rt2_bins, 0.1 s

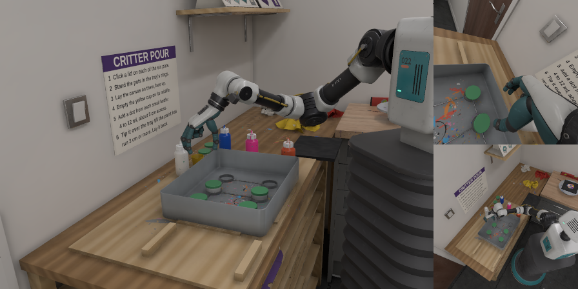R 476 -413 184, 0 0 -100, 100 -1 0, 68, tips 15 5 124, 24 88 126, 6 88 125, -10 40 66, -21 39 60. Base. Camera 712 691 568, -24 -92 -32, -96 26 -4

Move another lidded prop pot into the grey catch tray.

0 128 127 128 128 128 128 74 128 128 128 128 128 128 128 128 128 128 128 128 128 128 128 122 121 128
